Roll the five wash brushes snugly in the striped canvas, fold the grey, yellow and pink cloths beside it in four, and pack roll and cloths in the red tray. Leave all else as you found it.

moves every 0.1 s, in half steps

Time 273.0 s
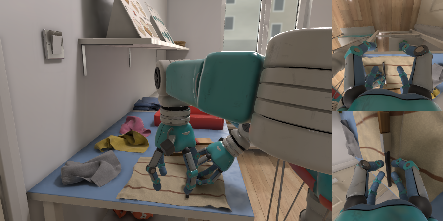C514 R524585402429570512537551422027t500480623i520500623m500520623r481500623e539524461 L507565360500600499418500442070t500542623i541500623m500458623r459500623e533509292

R524422550496490470500e500442588
R511432568497488468500
R497446580497488468500
R490460587497490468500t500499500i501500500m500501500
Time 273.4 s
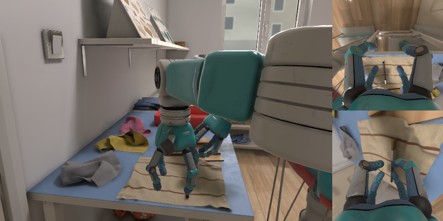C514 R527572415447585505554538425027t500480623i520500623m500520623r480500623e540514483 L507565360500600499418500442070t500542623i541500623m500458623r459500623e533508292

R485472594497490468500
R482480595499490469500
R477488595499490469500
R476494594497490468500r499500500
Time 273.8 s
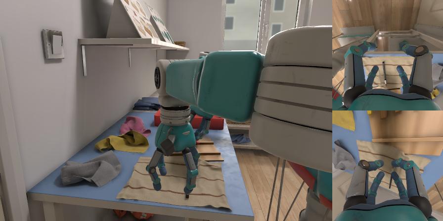C514 R523568435468595500567522429028t500479623i521500623m500521623r480500623e550511507 L507565360500600499418500442070t500542623i541500623m500458623r459500623e533508292

R474502593497490468500
R472508593499488469500
R471512590499488469500
R472514584498490471500
